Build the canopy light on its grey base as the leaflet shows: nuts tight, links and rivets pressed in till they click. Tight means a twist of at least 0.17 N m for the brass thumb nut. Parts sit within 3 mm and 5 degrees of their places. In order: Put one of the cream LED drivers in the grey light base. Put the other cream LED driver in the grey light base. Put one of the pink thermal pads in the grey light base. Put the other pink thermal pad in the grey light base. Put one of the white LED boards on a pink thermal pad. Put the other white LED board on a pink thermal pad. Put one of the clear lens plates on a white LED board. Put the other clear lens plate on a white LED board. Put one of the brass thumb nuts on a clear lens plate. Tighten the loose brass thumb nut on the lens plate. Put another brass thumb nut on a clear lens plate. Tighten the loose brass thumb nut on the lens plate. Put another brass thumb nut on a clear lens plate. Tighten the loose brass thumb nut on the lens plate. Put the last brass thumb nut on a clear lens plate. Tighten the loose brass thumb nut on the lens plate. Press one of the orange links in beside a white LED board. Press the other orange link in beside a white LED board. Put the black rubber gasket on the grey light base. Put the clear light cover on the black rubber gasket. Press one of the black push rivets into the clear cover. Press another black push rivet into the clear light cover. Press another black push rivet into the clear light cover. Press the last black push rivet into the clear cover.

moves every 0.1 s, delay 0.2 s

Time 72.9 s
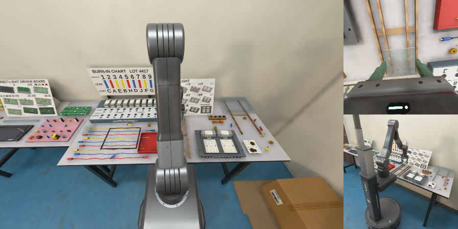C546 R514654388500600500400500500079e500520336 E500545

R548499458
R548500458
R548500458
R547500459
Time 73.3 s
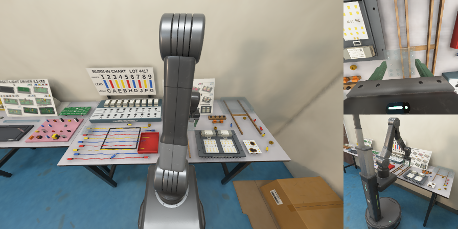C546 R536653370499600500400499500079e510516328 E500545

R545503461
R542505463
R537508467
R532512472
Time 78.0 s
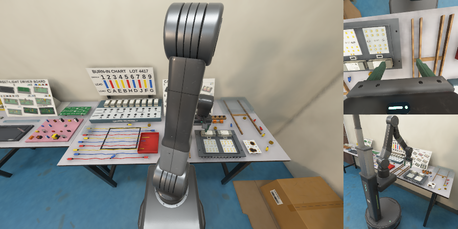C546 R539648361501600500400501498089e510513318 E500545

R442500522500499501500
R441500519501498501500
R441500516
R440499513500499501500
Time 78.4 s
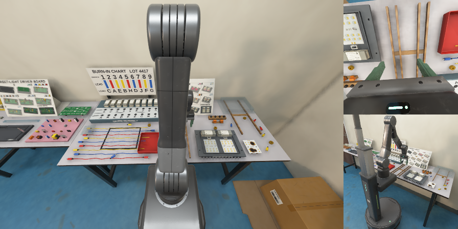C546 R511648372501600500400501496090e500513321 E500545

R439499511500499501500
R439500509500499501500
R439500508500499501500
R438500506500499501500
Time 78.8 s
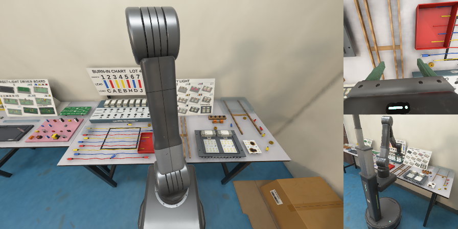C546 R487648377501600500400501495090e489514322 E500545

R438500504500498501500
R439500503
R439500502500499501500
R439500501
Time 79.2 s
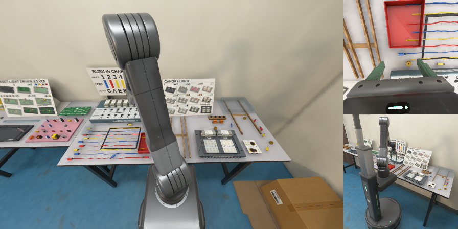C546 R460648379501600500400501493090e477517323 E500545

R439500501500499501500
R438500501
R438500501500499501500
R439500501500498501500
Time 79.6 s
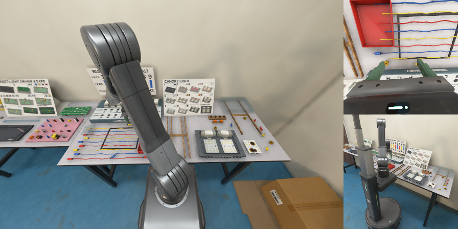C546 R432648380501600500400501492090e463522324 E500545

R440499501
R440499500500499501500
R439500500500499501500
R439500501500499501500
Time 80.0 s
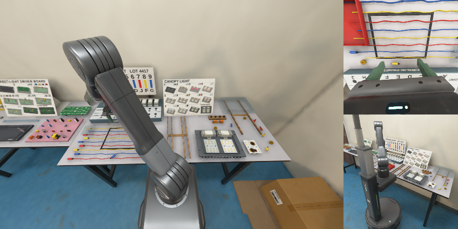C546 R405648380501600500401501490090e450530325 E500545

R440499501500499501500
R440499500500499501500
R441501500500499501500
R443504501500499501500
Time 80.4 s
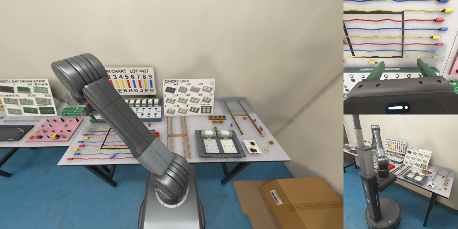C546 R377648381501600500401501488090e435541326 E500545

R444507501501499501500
R449513500501499501500
R457520500
R473523500500499500500
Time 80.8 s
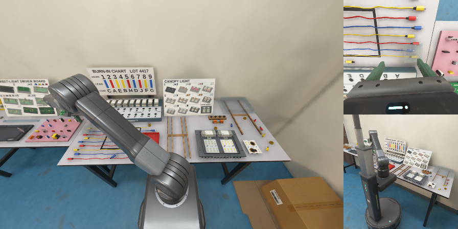C546 R350653381500600500401500487090e421559328 E500545

R488522500
R497512500
hold
hold
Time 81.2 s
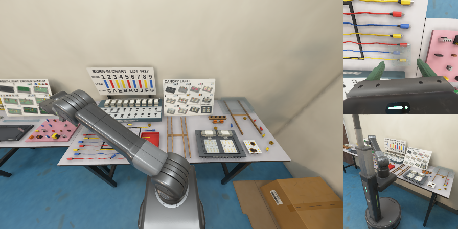C546 R345661381501600500401501486090e414570329 E500545

R501499500500500501500
hold
R501500499
R501507499
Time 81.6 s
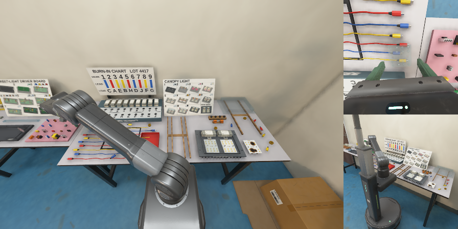C546 R345661381500600500401500486090e414570329 E500545

R502515499
R502522500
R502524500
R502520499
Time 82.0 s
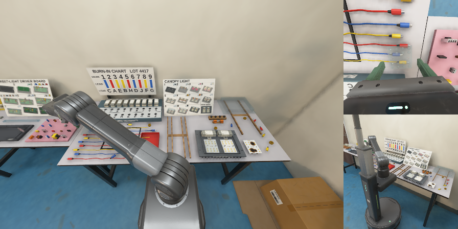C546 R345667382500600500401500486090e413573330 E500545

R501513499
R501506499
hold
hold
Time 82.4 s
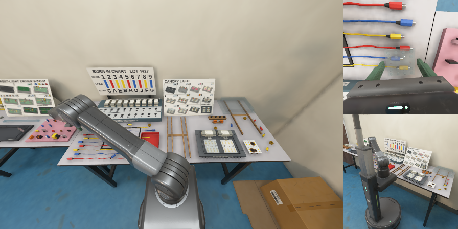C546 R345674381500600500401500486090e412576330 E500545

R501499499500501500484
hold
hold
hold
hold
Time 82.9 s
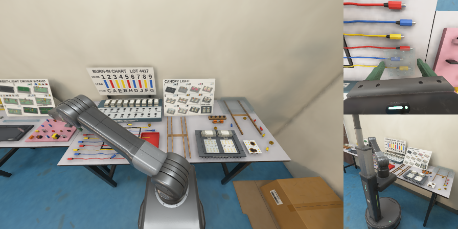C546 R345674381500600500401500487089e412576330 E500545

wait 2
R501498500500500500494
hold
R501499499
hold
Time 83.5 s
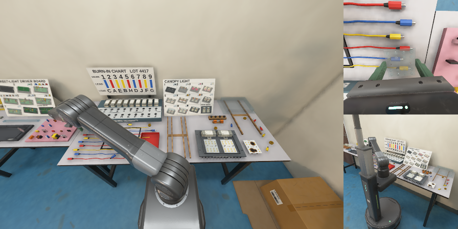C546 R345674382500600500401500487079e412576330 E500545

hold
hold
R502498499
hold
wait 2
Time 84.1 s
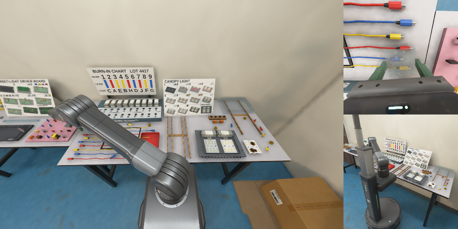C546 R345674381500600500401500487079e412576330 E500545

R502487499
R504473500
R512459500
R523453501
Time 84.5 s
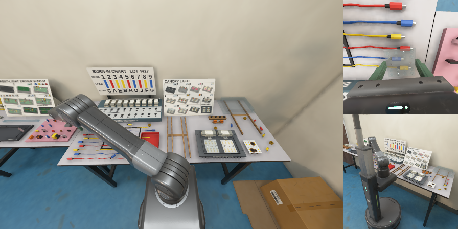C546 R346670381500600500401500487079e414572330 E500545

R538457502
R550468503
R557480504500501500500
R560489504
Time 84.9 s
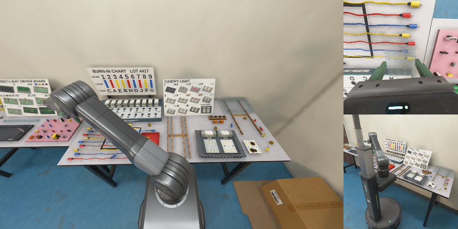C546 R361651383500600500401500487079e426552328 E500545

R562495504500501499500
R562498504500501499500
R562499505
R562499505500501500500
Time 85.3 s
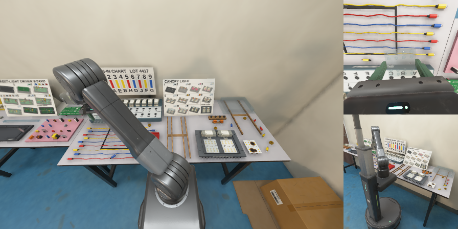C546 R385648384500600500401500488079e441537328 E500545

R562499504
R561499504500501499500
R561499504
R562499505500501499500
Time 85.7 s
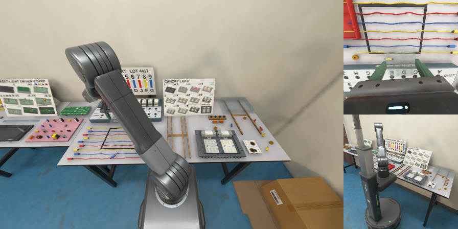C546 R412648387499600500401499490079e455528329 E500545

R562499505
R562499504500501499500
R562499504
R562499504500501500500
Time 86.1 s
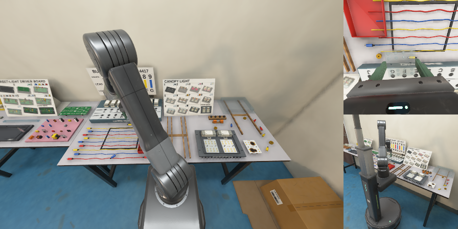C546 R439648389500600500400500491079e468523330 E500545

R562499503500502500500
R562499502
R562499500501501499500
R562499498
